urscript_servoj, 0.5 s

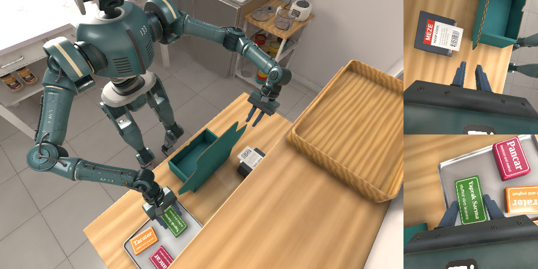R joints 62 48 -78 85 44 -55 53, 615 -290 34, 58 -4 -81, -7 -100 0, 58. L joints 81 33 -72 58 100 -87 -66, 599 190 173, -1 -44 -90, -100 1 1, 23. Torso joints 451. Base. Camera 769 -320 837, -35 40 -85, 72 69 3
servoj([1.0785, 0.8306, -1.3601, 1.4887, 0.7633, -0.9542, 0.9168]) # right
rq_move(121) # right
servoj([1.4101, 0.5711, -1.2520, 1.0105, 1.7525, -1.5173, -1.1602]) # left
rq_move(203) # left
set_torso([0.451])
set_base([0.000, 0.000, 0.0000])

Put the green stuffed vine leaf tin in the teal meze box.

servoj([1.1405, 0.9574, -1.3390, 1.8347, 0.7742, -1.1568, 1.0346]) # right
rq_move(129) # right
